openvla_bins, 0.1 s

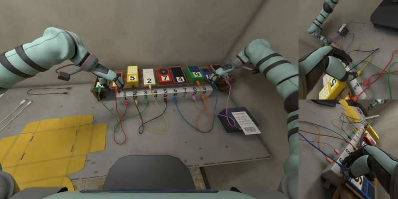R 373 -97 574, 0 59 81, -100 7 -6, 8, tips 13 28 104, 21 47 106, 6 49 104. L -149 -42 424, 0 59 81, -100 -3 2, 28, tips 13 -19 104, 20 -60 105, 6 -60 105. Base. Head 0 48. Camera 535, 0 -59 -81

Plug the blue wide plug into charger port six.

128 128 128 128 128 128 0 128 128 128 128 128 128 128 128 128 128 128 128 128 128 128 90 128 128 128 128 128 128 128 128 128 128 128 128 128 128
